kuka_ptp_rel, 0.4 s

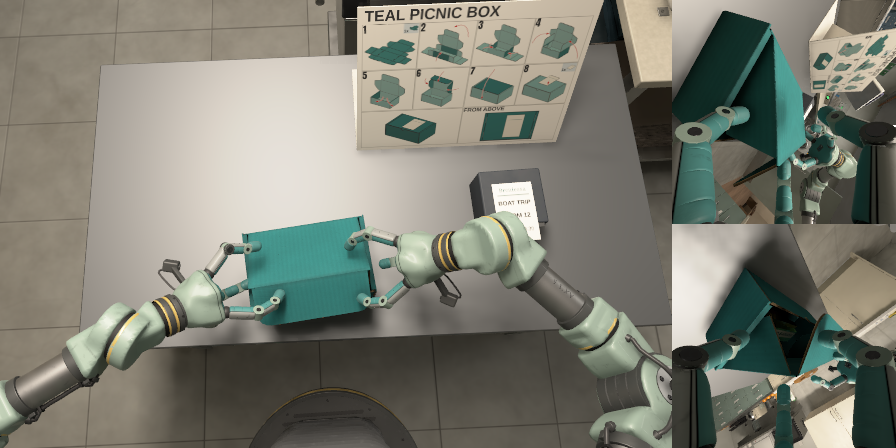R joints 57 43 -62 95 -100 75 93, 509 -98 139, 1 72 -69, -26 67 69, 87, tips 0 -52 147, 44 26 146, -45 26 146. L joints 58 53 -78 114 -116 29 38, 508 87 147, 40 -76 -51, 84 8 54, 86, tips 0 51 146, 44 -27 146, -43 -25 147. Torso joints 464. Base. Camera 362 -37 1016, 25 -1 -97, -6 -100 0

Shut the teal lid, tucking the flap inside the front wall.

R: PTP_REL {A1 0.02, A2 -0.05, A3 0.00, A4 -0.25, A5 0.21, A6 0.13, A7 -0.21}
R: GRIP(88.6)
L: PTP_REL {A1 8.72, A2 -5.40, A3 -1.36, A4 -7.83, A5 2.93, A6 9.01, A7 4.24}
L: GRIP(88.0)
L: SET_thumb({thumb_x 0.0, thumb_y 2.0, thumb_z 0.0})
L: SET_index({index_x 3.2, index_y -0.5, index_z 0.0})
L: SET_middle({middle_x -7.8, middle_y -3.1, middle_z 0.1})
